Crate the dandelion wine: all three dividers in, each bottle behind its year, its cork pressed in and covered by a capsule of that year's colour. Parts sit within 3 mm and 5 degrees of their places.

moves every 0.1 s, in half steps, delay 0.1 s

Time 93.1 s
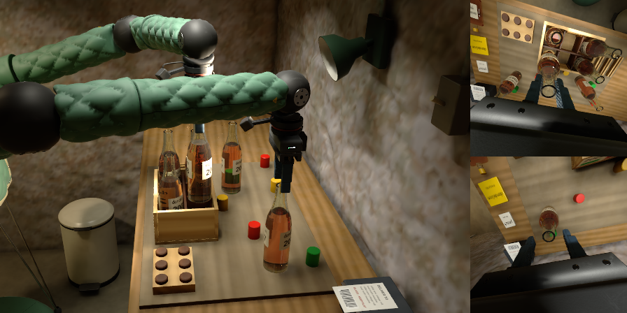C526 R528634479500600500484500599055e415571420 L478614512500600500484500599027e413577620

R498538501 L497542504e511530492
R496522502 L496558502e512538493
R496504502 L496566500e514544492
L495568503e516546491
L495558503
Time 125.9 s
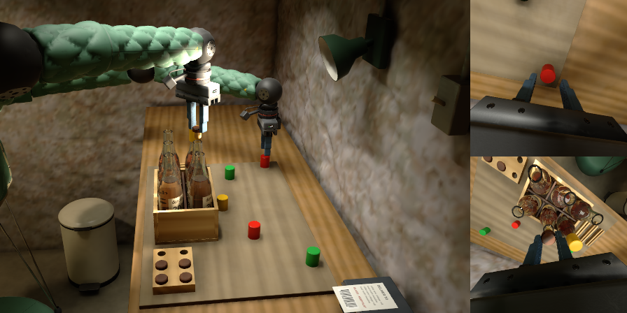C526 R476622531500600500419500559027e405550426 L527676616500600500484500599047e410616667

R496516502
R498514501
R498508501
R498502501
hold
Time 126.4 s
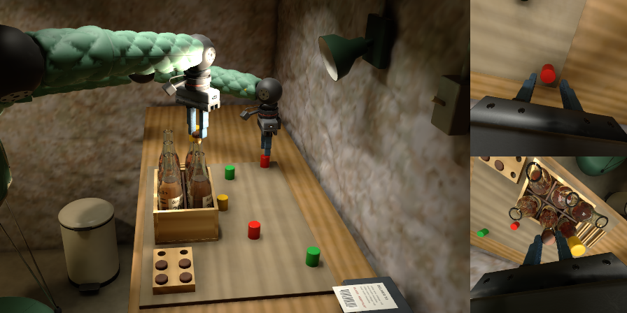C526 R476626531500600500419500559027e406551426 L527676616500600500484500599047e410616667

hold
R496512502 L497510499
R496526502 L497524499
R498534501 L498536501
R498532501 L498538501e511526478
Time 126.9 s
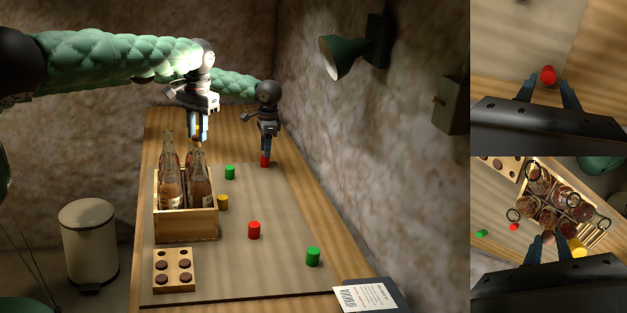C526 R476629531500600500419500559027e407552426 L527679616500600500484500599047e410618667

R496536502e524524510 L498530501
R496542502 L498518501
R497542499 L500510500
hold
R497522499 L498498501
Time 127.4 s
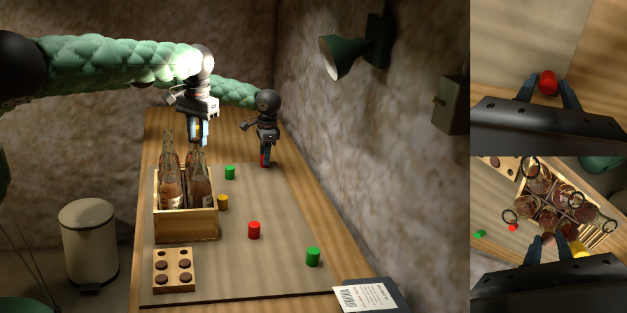C526 R476632531501600500419500559028e408554426 L527685616500600500484500599047e411621666

R497510499
R496502502
R496498500
hold
hold
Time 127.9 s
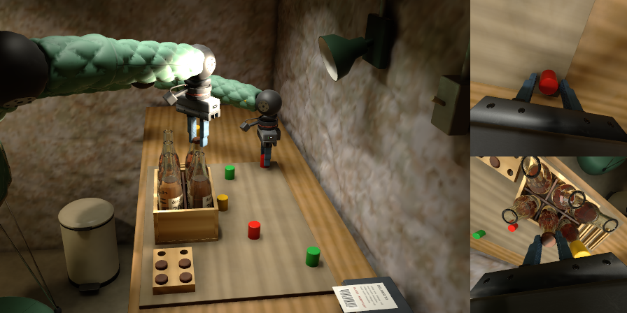C526 R476632531500600500419500559028e408554426 L527686616500600500484500599047e410621667

hold
hold
R496496502498500501514 L498498501500500500484
hold
hold
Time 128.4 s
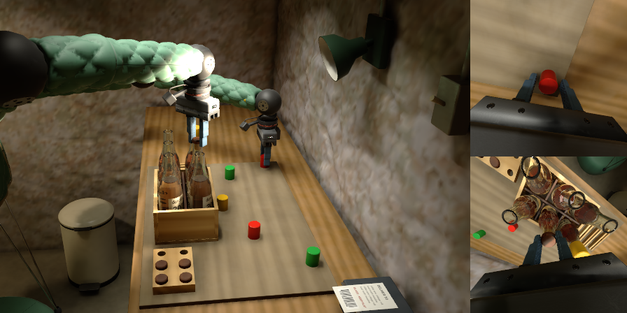C526 R476632531500600500419500559028e407553426 L527686616500600500484500599045e410621667

hold
R496494502500500500500 L496494500
R497480499 L494478497
R497466495 L490456490
R496462480 L477436470
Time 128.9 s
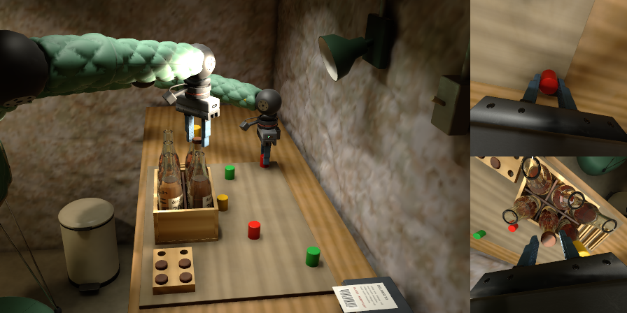C526 R476631531500600500419500559042e407553426 L527685616500600500484500599032e410620667

R494470460 L465426448
R495482432 L456420433e507460480
R493498413e482536442 L454424427e506462478
R492518402 L452424424
R494534401 L450426420
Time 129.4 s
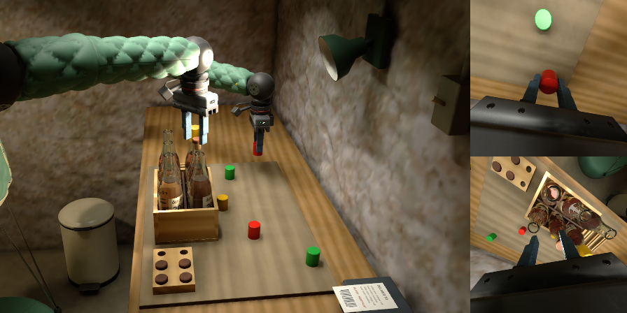C526 R475625518500600500419500559042e400555415 L519666602500600500484500599032e409609668

R493548408 L451424422
R493562417 L451424422
R494574426 L449424423
R496582434e495558462 L448424421
R494586439e497560465 L449428419
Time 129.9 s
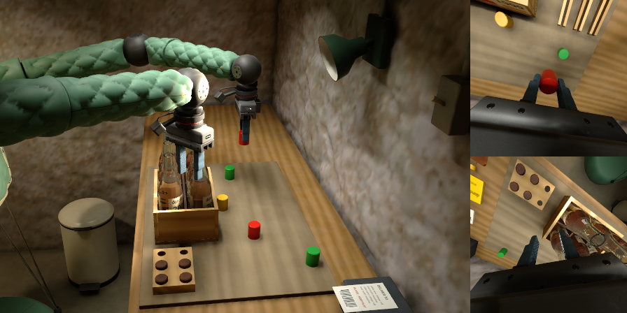C526 R474639494500600500419500559042e392568398 L506648582500600500484500599032e409599664

R494588444e499560469 L448432417
R494588444e496552472 L445440416
R494590444e496550475 L443442413
R494586447 L442444411
R495582453 L444446410
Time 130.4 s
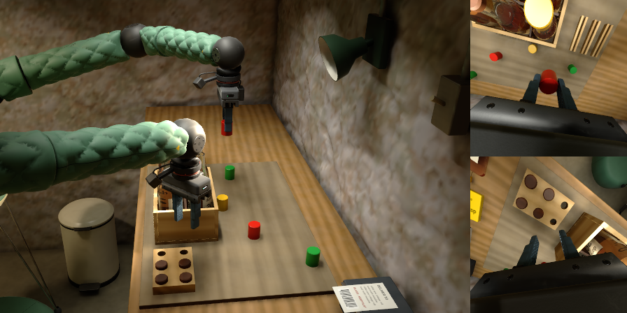C526 R473663479500600500419500559042e388582388 L493631559500600500484500599032e410589655

R495574466 L442450411
R496562480 L444458414
R497546490 L451466427e510480442
R497530499 L460476440
R497512504 L471492459
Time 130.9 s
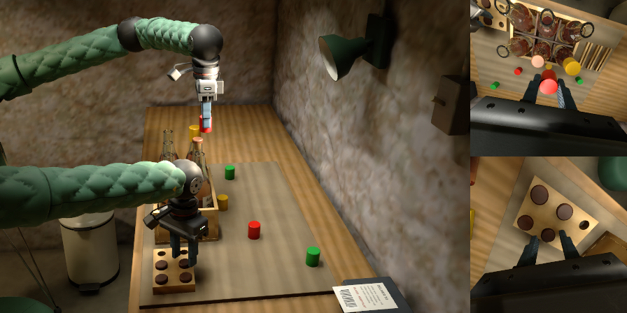C526 R473682470500600500419500559042e387590384 L480620537500600500484500599032e411581643

R496502502 L483506477
L492506493
R498496501
hold
hold
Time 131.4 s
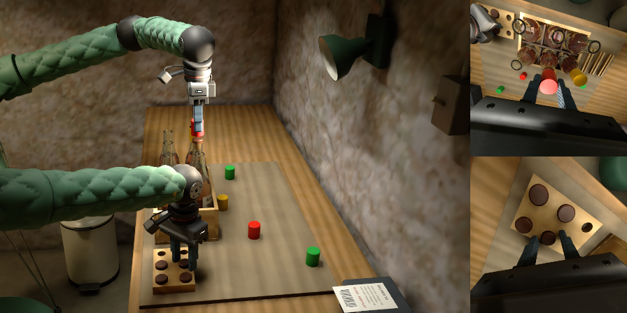C526 R473684470500600500419500559042e388590385 L476621531500600500484500599032e412581640

L496500500
L496506500
L496512502
L498516501
L498522501
L496528502
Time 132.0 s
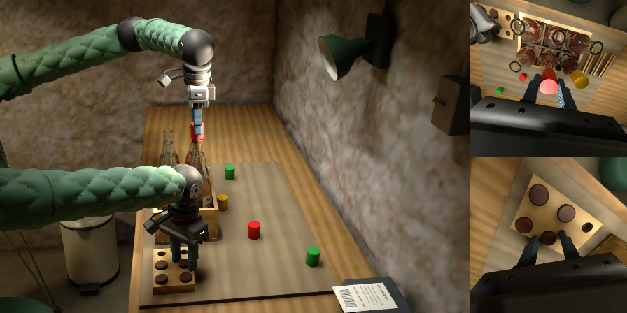C526 R473684470500600500419500559042e388590385 L476623531500600500484500599032e412582640

L497534504
L496534502
L496528502
L496518502
L496508502
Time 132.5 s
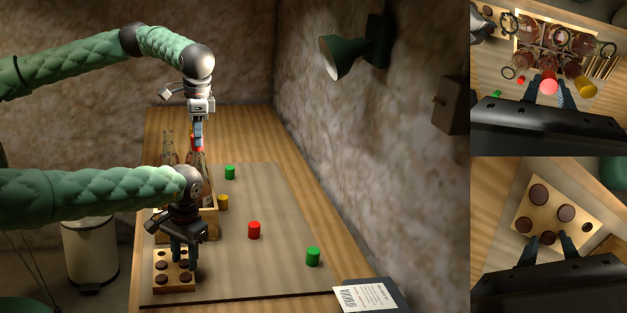C526 R473684470500600500419500559042e388590385 L476632531500600500484500599032e413587641

hold
hold
R498496501500500500460 L498498501500500500515
hold
hold
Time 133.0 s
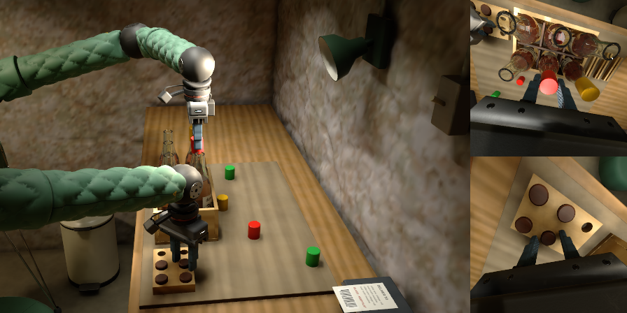C526 R473684470500600500419500559038e388590385 L476633531500600500484500599032e413587641

hold
hold
hold
R496486502e509506504 L496486502
R496470502 L496468502
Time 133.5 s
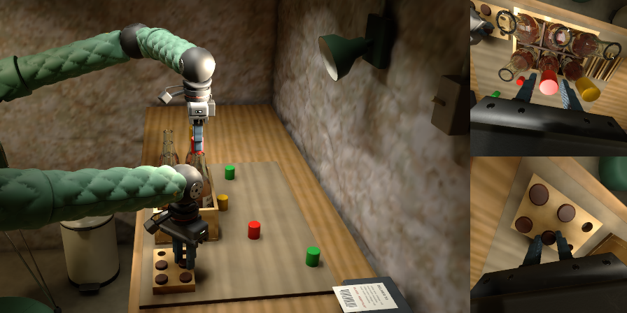C526 R473684470500600500419500559028e388590385 L476633531500600500484500599047e413587641

R497446504 L502452499496494502500
R497422511 L508446493493480508500
R497408524 L522460486490470515500
R499402539 L541480475486468517500
R499400548e522458531 L561506466486468517500
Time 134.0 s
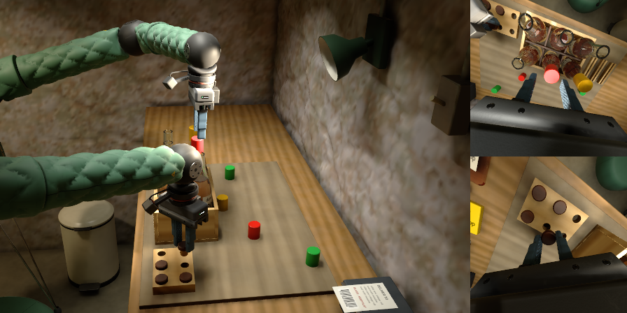C526 R473670473500600500419500559028e386586385 L478624529495600495472503596047e413585638

R500400555 L576528461485466515500
R500404555 L578548460487466514500
R499402557 L573566462487466514500
R496404559 L563576465487468514500
R493408563e525454546 L560580467485468515500
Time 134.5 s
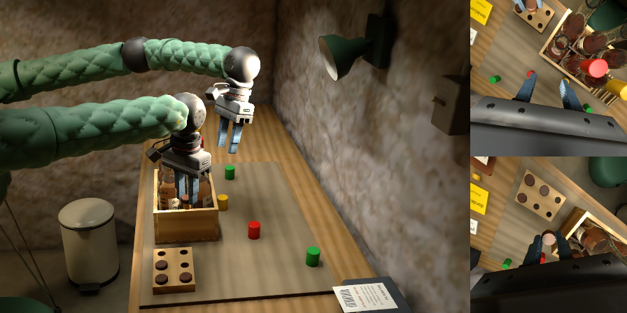C526 R473645486500600500419500559028e389573393 L497632519483597480444507583047e419596622

R491412567e526458547 L554584470485466515500
R485418572e528456551 L548592471487466514500
R475430580e527456554 L538594474487468514500
R464444588 L530594479487468514500
R456462590 L520586487487466514500
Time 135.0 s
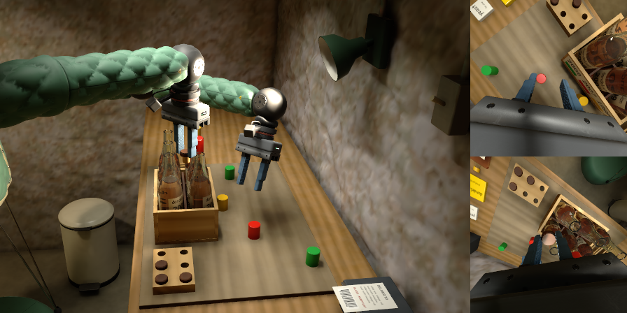C526 R471624504500600500419500559028e393559404 L511656511478590463422506562047e422614609

R450476589 L510572492487466514500
R452490579 L502556495489470513500
R456502565e525490537 L498540496490478510500
R466508546 L498524496494486506500e501526481
R479512528
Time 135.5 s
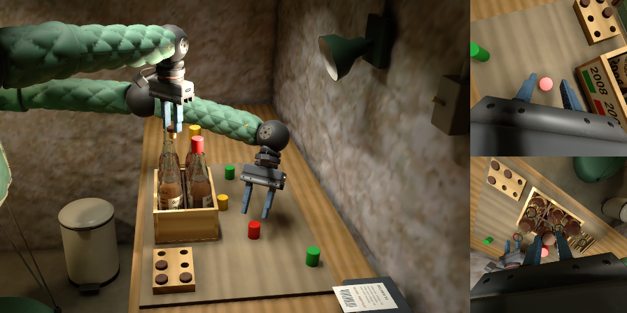C526 R459619525500600499419500559028e396550416 L514674508479583448408501539047e422628611

R489510513 L497496499500498500500
hold
R496498505
R497496504
hold
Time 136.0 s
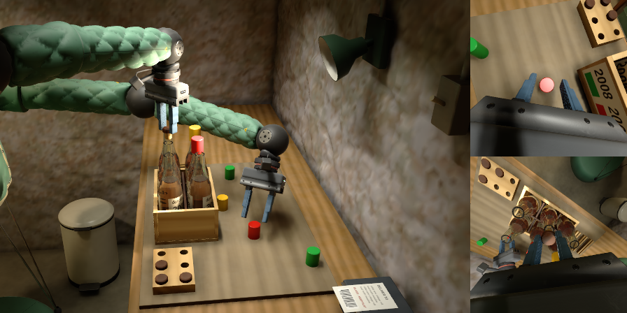C526 R457622528500600500419500559028e398549418 L515676508480582447407500536047e422629612

R498500501
R496504500
R496510500
R496514502
R497516504
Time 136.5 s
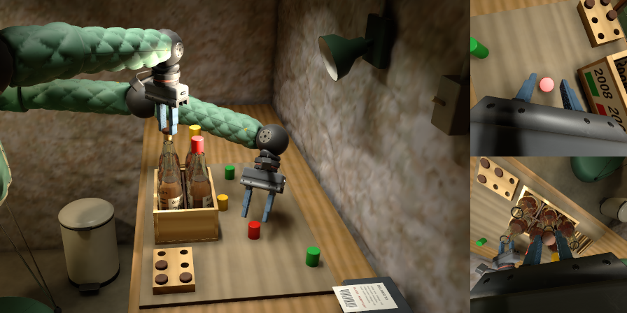C526 R457623528500600500419500559028e398549418 L515675508479582447407500536047e422629612

R497512504
R496506502
hold
hold
hold
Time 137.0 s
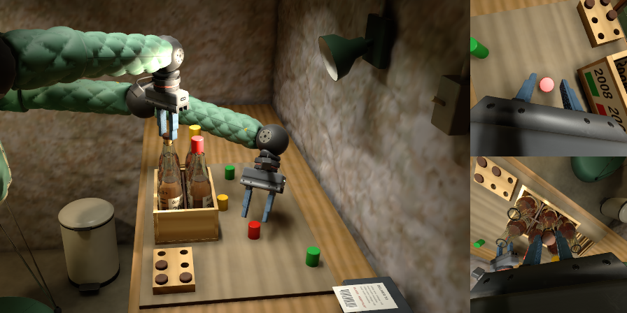C526 R457626528500600500419500559028e399550418 L515675508479582447407500536047e422629612

R496512502 L495510503
R496526502 L495524503
R498534501 L497536504
R498530501 L496536502
R496536502 L496530502
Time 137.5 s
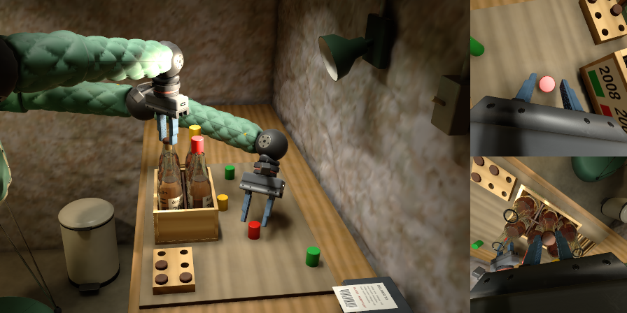C526 R457630528500600500419500559028e399551418 L515680508479582447407500536047e422631612

R498544501 L498520501
R498542501e524528503 L501508502
Re522526502
R497520499
R497504499
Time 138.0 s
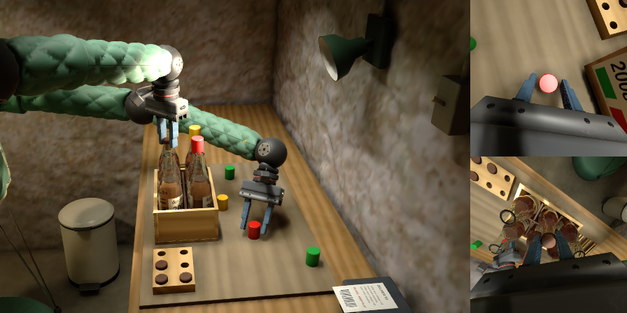C526 R457633529500600500419500559028e401553418 L514685508479582447407500536047e422635611

R496496502
R496492502
R494490501
hold
hold
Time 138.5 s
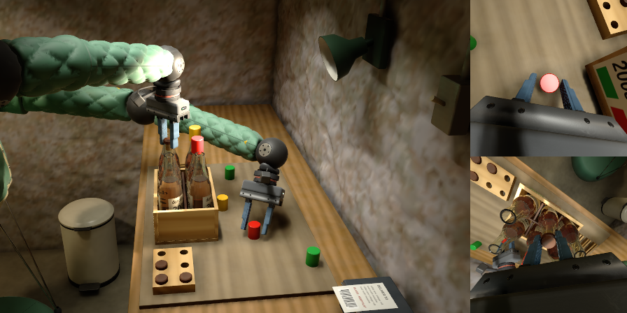C526 R457632529500600500419500559028e400552418 L515685508479582447407500536047e422634612

hold
hold
R496498502
hold
hold
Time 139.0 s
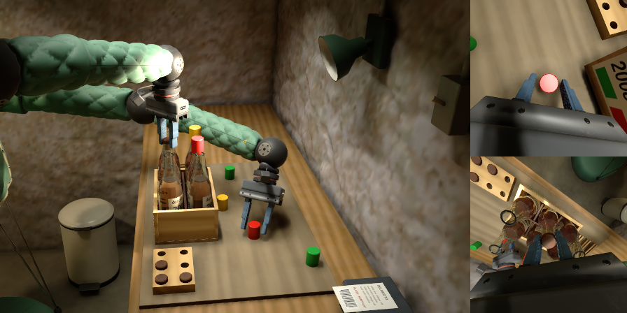C526 R457632528500600500419500559028e400552418 L515685508479582447407500536047e422634612

hold
R496498502
hold
hold
hold
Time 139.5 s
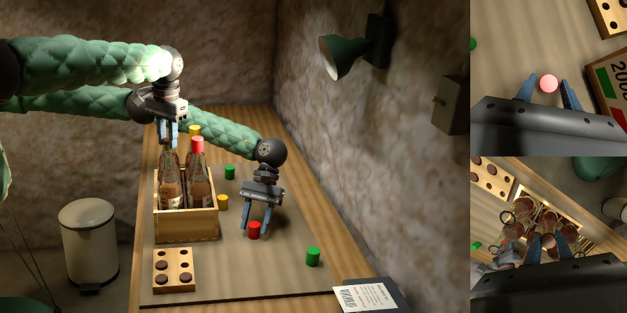C526 R456632528500600500419500559028e400552418 L515685508479582447407500536047e422634612

R498496501500500500514 L496496502500500500483
hold
hold
hold
hold
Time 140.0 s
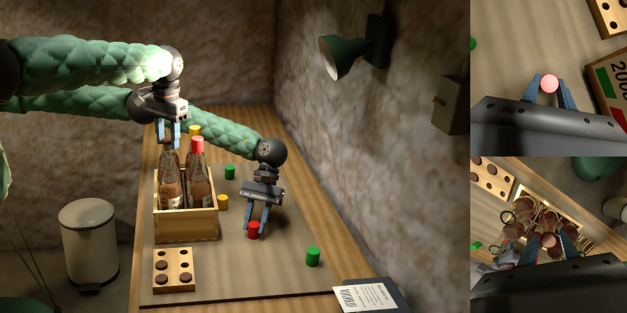C526 R456632528500600500419500559042e400552418 L514685508479582447407500536032e422634612

R496486502 L495484503
R498468501 L493466504
R496458489 L486440508
R493460470 L476418511
R492474443 L471402514
